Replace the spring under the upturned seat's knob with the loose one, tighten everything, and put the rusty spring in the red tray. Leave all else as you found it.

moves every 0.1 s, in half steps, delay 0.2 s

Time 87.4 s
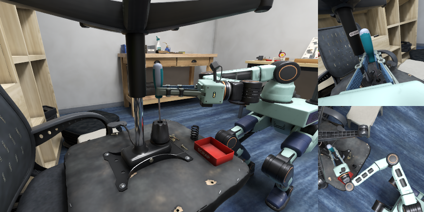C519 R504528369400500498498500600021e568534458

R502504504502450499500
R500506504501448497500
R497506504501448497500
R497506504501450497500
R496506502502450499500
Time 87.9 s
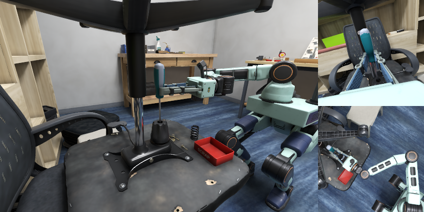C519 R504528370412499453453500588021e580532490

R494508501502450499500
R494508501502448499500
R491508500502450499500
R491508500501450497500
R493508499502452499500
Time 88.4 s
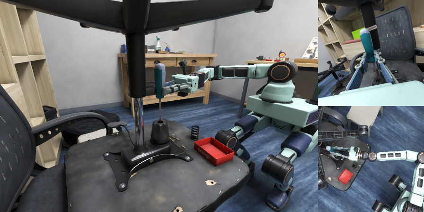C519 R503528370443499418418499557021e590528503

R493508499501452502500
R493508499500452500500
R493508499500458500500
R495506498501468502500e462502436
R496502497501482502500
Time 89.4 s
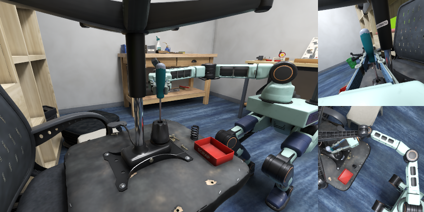C519 R502527370497500400400500503021e578524488

R507498501498562501500
R507498501496564502500
R504496500498564501500e502522499
R504498498500564500500
R503496496500562500500e455508445
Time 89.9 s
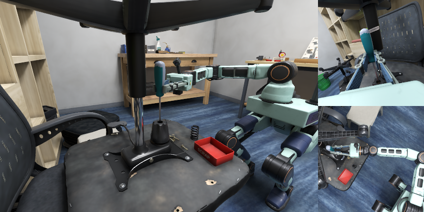C519 R503526371446498416416500554021e590529503

R500498496500562500500
R499496494500564500500
R498496492500562500500
R498496492500558500500
R497496495499552498500
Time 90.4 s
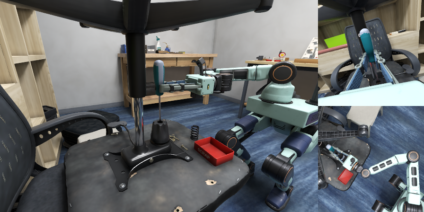C519 R504526370408499461461500592021e578532485

R498496496499538498500
R498498496500518500500
hold
hold
R499500498500500500500
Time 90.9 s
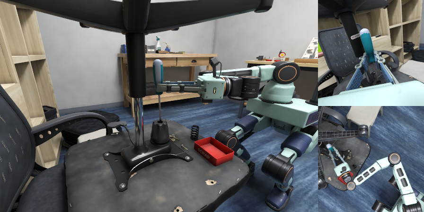C519 R504525369400500499499500600021e568532458

hold
R500504500500498500500
R503514501500494500500
R501518502500494500500
R496512500
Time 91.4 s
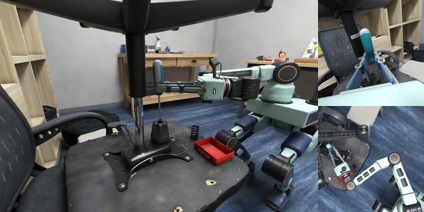C519 R504526369400500498498500600021e568532458

hold
R502504499
R505500497
R498500496
R495500498500494500500
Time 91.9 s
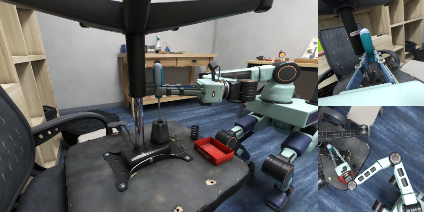C519 R503528369400500496496500600021e568533460

R498502501500484500500
R502504504498474501500
R502504504500462500500
R502504504502454499500
R502504504502452499500
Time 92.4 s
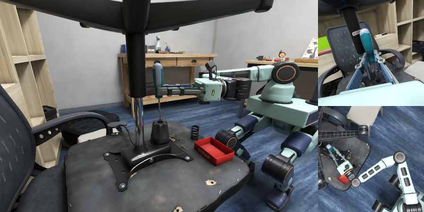C519 R503528369402500481481500598021e570533468

R502506504502452499500
R500506504502452499500
R497506504501452497500
R495506503501452497500
R496508502502452499500
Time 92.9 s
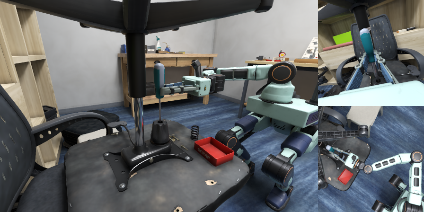C519 R504528370419499441441499581021e583531494

R495508503502452499500
R494508501502452499500
R494508501502452499500
R494508501502454499500
R493508499502454499500
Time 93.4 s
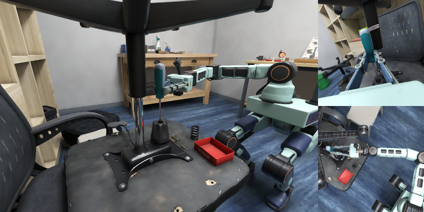C519 R503527370454499411411500546021e589527502

R493508499502458499500
R495508498503464501500
R497506499501474502500
R497500499
R496494497500506500500
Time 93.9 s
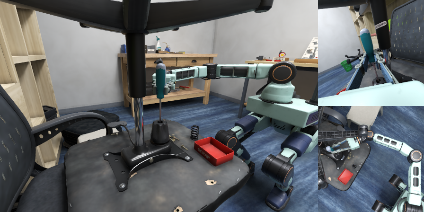C519 R502527371492500400400500508021e581525491

R499492498500526500500e525504539
R502492499498542501500
R503494501496552502500
R504498500496556502500
R506498499496560502500
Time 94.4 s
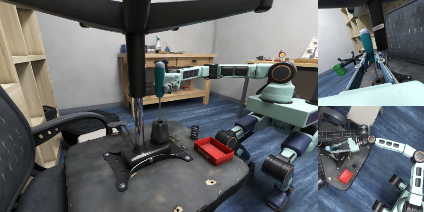C519 R502526370472499404404500528021e585525497

R504498500499562503500
R504496498499564503500e478518471
R503496496498562501500
R502496495500564500500
R500496496500566500500
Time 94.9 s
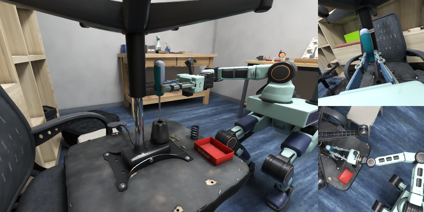C519 R503526370424497435435500576021e588530500

R498498496499566498500
R497498495499564498500
R496496493499556498500
R499496494499548498500
R498498496500530500500
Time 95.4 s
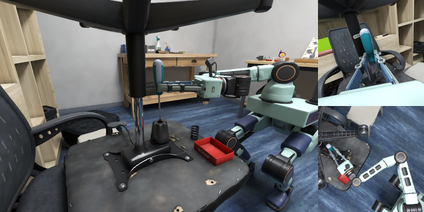C519 R504525369401499488488500599021e571533469

hold
hold
R499498498500500500500
hold
R500500500
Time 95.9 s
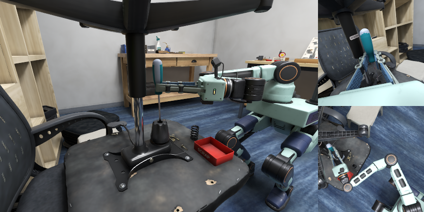C519 R503525369400500506506500600021e567532452

R503508501500498500500
R504518503500496500500
R498516501
R493508499
R496504497
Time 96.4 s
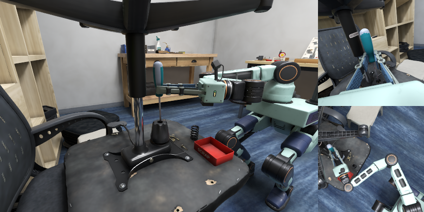C519 R504527369400500505505500600021e567533453

R505500497
R504500498
R496500497
R496500500499492498500
R499502503500480500500
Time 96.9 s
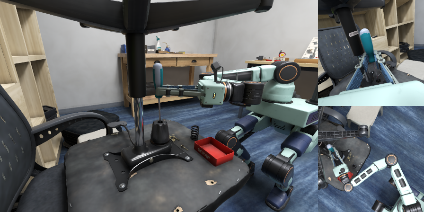C519 R504528368400500505505500600021e567534453

R502504504499468503500
R502504504501458502500
R502504504502454499500
R502504504502452499500
R502506504502452499500
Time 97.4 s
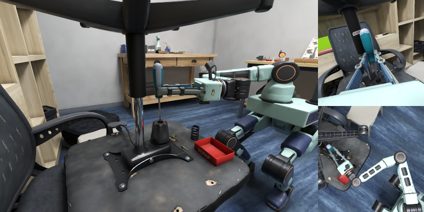C519 R504528369402500478478500598021e571534469

R500506504502450499500
R497506504501450497500
R497506504503452496500
R496508502502452499500
R494508501502452499500
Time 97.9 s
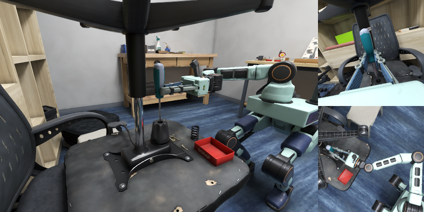C519 R503528370421499438438500579021e584531495

R493508499502452499500
R493508499502452499500
R493508499502454499500
R493508499502454499500
R495508498500460500500
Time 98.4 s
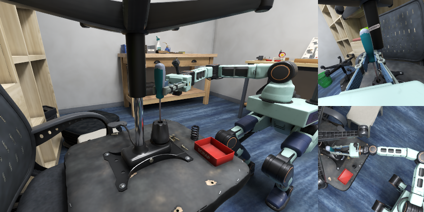C519 R502527370457500410410500543021e589526502

R495508498500466500500
R496504497501480502500
R496498497
R499494498501514502500
R500490500498534501500
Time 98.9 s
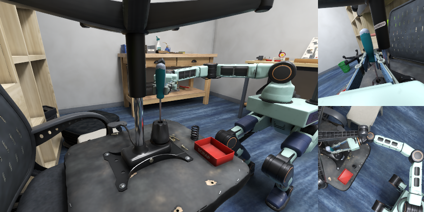C519 R502527370485500401401500515021e582524493

R500492500496548502500
R503496501496554502500
R504496500496560502500
R504498500498560501500e497520495
R504498498499562503500
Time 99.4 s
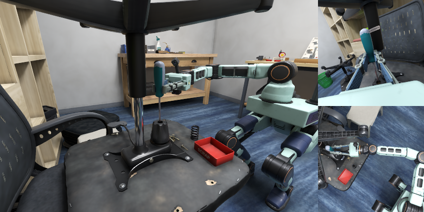C519 R502526370449499414414500551021e589526502

R501496497499562503500
R500496496500564500500
R500496496500566500500
R500498496500566500500
R497498495499564498500
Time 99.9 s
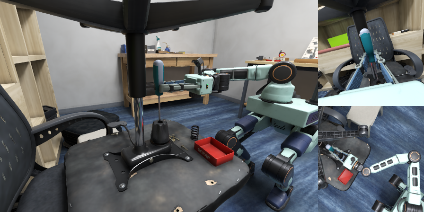C519 R503525370410498457457500590021e581531490

R497496495499560498500
R499498494499554498500
R499498494500542500500
R499498494500524500500
hold
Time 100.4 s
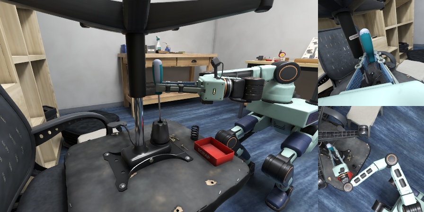C519 R503525369400500510510500600021e567532453

hold
hold
R503510501500498500500
R504518503500496500500
R498514501
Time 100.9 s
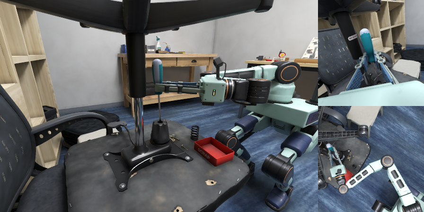C519 R503525368401500516516500599021e566532445

R493506499
R499504498
R505504497
R501500497
R495500498500498500500
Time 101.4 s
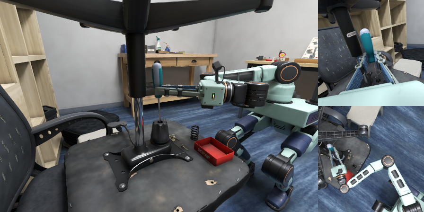C519 R503528369401500515515500599021e566533446

R496500500500488500500
R501502502500476500500
R502502504498464501500
R502504504501456502500
R503504505503450501500
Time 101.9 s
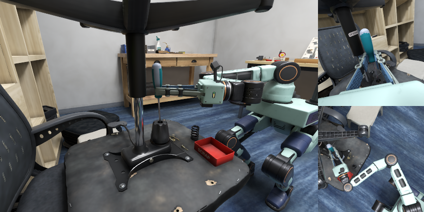C519 R503528368400500502502500600021e567533452

R503504505502450499500
R500504504501448497500
R499506503502450499500
R500506504502450499500
R497506504503448496500
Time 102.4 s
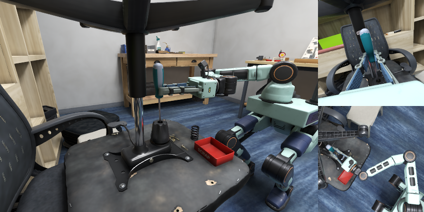C519 R503528369409499458458500591021e577532484

R495506503503448496500
R495508503501450497500
R496508500502450499500
R494508501502450499500
R494508501502450499500
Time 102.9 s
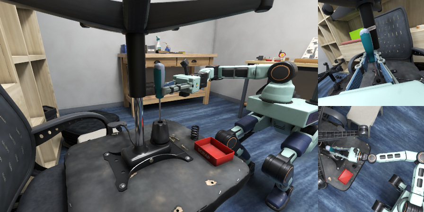C519 R503527370439499421421500561021e589528502

R494508501502452499500
R493508499502452499500
R493508499502452499500
R493508499500458500500
R495506498500468500500
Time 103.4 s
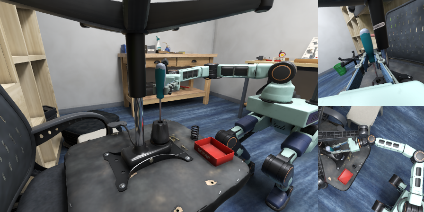C519 R502527370482500402402500518021e584525496

R497502499501482502500
R499496498501496502500
R498492496500518500500e520506534
R499490498498536501500e543508568
R502492499496548502500e550512573
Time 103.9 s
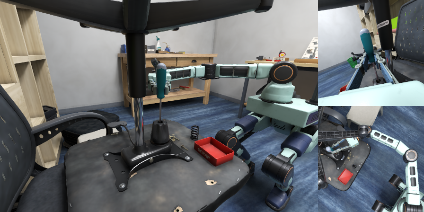C519 R502527370500500400400501500021e576524485

R503498501496556502500
R505496502496562502500
R506500499498564501500
R505498497498564501500
R504498498500562500500
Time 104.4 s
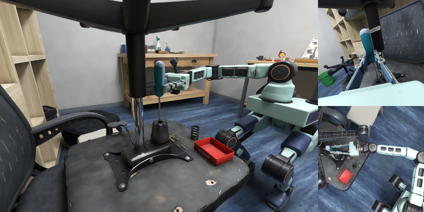C519 R502526370451498413413500549021e589527501

R502496499500564500500
R499496498500564500500e439512415
R499498494500564500500
R497496495500562500500
R497496495499558498500
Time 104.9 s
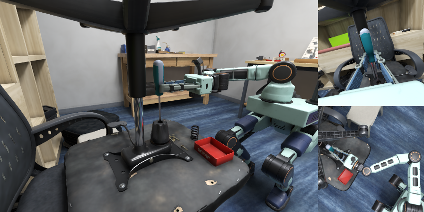C519 R503526370411499455455500589021e581532491

R498496496499552498500
R500498496500540500500
R498498496
R496498497500504500500
hold
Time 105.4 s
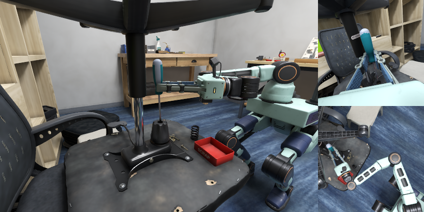C519 R504525369400500498498500600021e568533459

hold
hold
R503510501500498500500
R504520503500496500500
R498516501
R493506499
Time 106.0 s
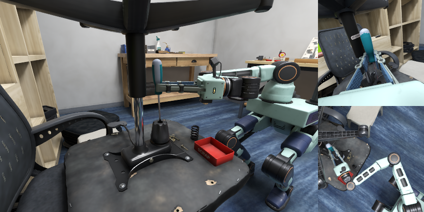C519 R504526369400500498498500600021e568533458

R499504498
R505502497
R501500497
R494500497499498498500
R496502500499490498500
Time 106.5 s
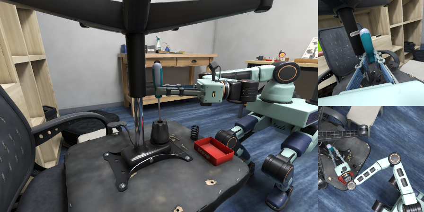C519 R503528369400499497497500600021e568534459

R501504502499478503500
R502504504499464503500
R502504504500456500500
R502504504502454499500
R502506504502452499500
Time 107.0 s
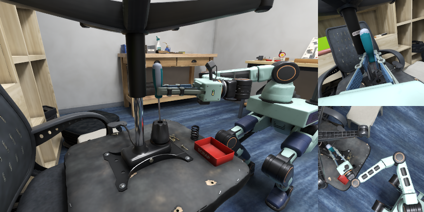C519 R503528369402500482482500598021e571534470

R500506504502450499500
R500506504501450497500
R497506504501452497500
R496508502504452498500
R496508500504452498500
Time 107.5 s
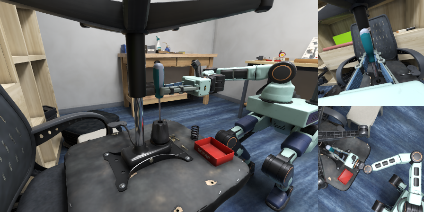C519 R503528370419499441441500581021e584531496

R495508503501452497500
R495508503501452497500
R494508501502454499500
R496508500502454499500
R496508500500454500500
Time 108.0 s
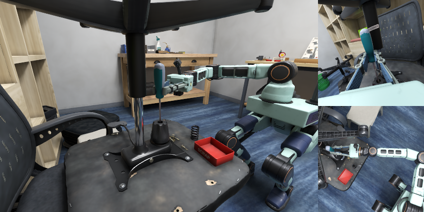C519 R502527370454500411411500546021e589527502

R496508500500460500500
R497508499503470501500
R497502499503482501500
R497496499500496500500
R499492498500518500500
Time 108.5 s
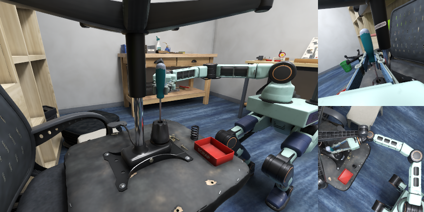C519 R502527370491499400400500509021e580524491

R501490497498538501500
R502494499497548504500
R504498500498556501500
R504496500498558501500
R504498500498560501500e507526505
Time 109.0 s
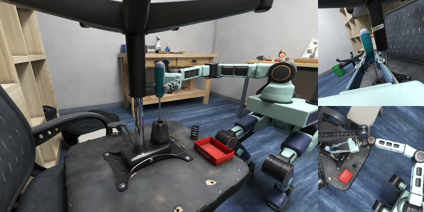C519 R502526370469499405405500531021e586524499

R504498498498564501500
R503496496498562501500
R501496497500564500500
R499498498500566500500
R498498496500566500500
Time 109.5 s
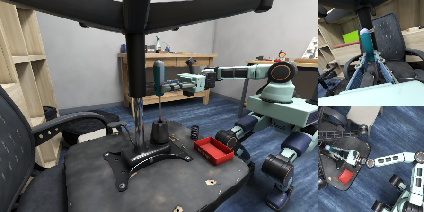C519 R503525369422498437437500578021e586530497

R497496495500564500500
R499496494500558500500
R499498494500552500500
R498498496500538500500
R498498496500520500500
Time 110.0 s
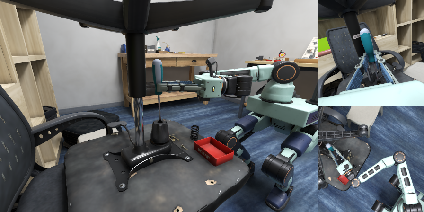C519 R503525369400500490490500600021e569533464

hold
R499500498
hold
R500504500500498500500
R503514501500496500500
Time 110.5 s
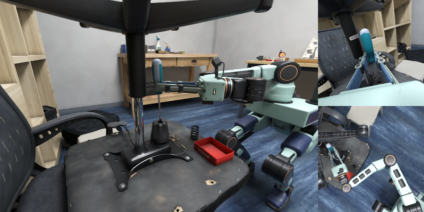C519 R503525368400500509509500600021e567532450

R501518502500496500500
R494510501
R494504501
R502502499
R505500497
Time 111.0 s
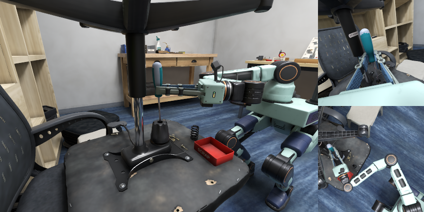C519 R503527369400500506506500600021e567533452

R498500496
R495500498499494498500
R498502501498484501500
R502502504499472503500
R502504504501462502500
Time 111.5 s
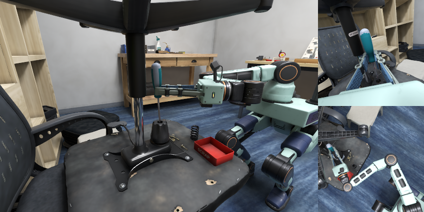C519 R503528368400501505505499600021e567533453

R502504504500456500500
R502504504500454500500
R502504504502450499500
R502506504502450499500
R499506503501450497500
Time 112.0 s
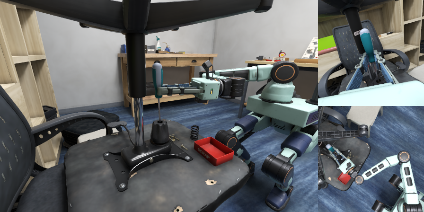C519 R503528369404499471471500596021e574533478

R497506504501450497500
R496506502501452497500
R496508502502452499500
R496508500502452499500
R494508501502454499500
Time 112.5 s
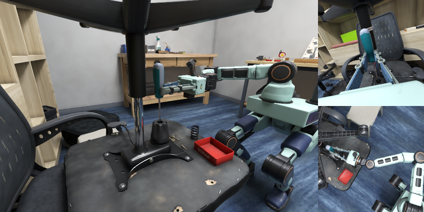C519 R503527370427499431431500573021e587529500

R496508500502452499500
R496508500502452499500
R494508501502452499500
R493508499502454499500
R495508498500458500500
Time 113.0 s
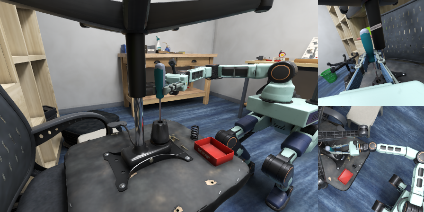C519 R502527370465500406406500535021e587526500

R495508498501462502500
R497504499501474502500
R497498499501488502500
R499494498501506502500
R499492498498526501500e529506550
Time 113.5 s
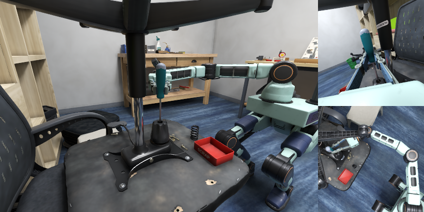C519 R502527370502500400400500498021e576524485

R500492500496542502500e545512571
R503496501496552502500e553518574
R505496502498560501500
R505498502498564501500
R506500499498564501500
